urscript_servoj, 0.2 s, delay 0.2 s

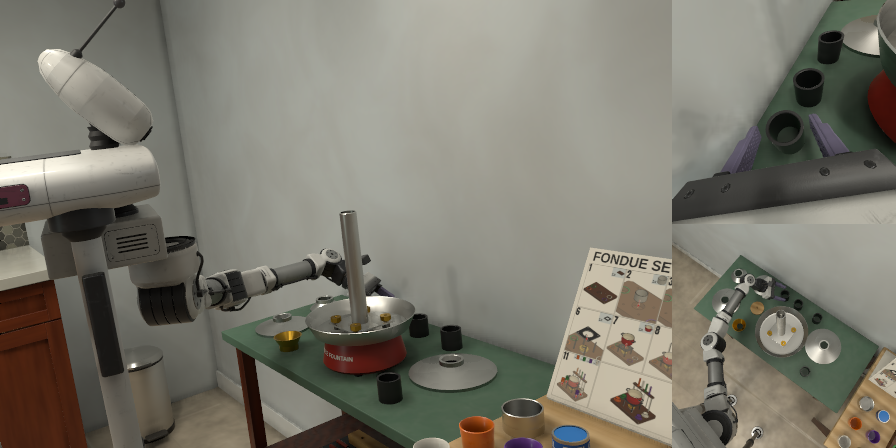R joints -68 74 78 49 57 68 77, 860 334 56, 58 -57 -58, -71 -71 0, 68. Torso joints 565. Base. Camera 124 -1309 652, 34 92 -19, 93 -36 -11
servoj([-1.1784, 1.2878, 1.3682, 0.8522, 0.9990, 1.1913, 1.3411])
rq_move(98)
set_torso([0.565])
set_base([0.000, 0.000, 0.0000])

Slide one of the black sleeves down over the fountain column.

servoj([-1.1689, 1.2638, 1.3734, 0.8459, 1.0096, 1.1642, 1.3581])
rq_move(164)
set_base([0.000, 0.000, 0.0002])
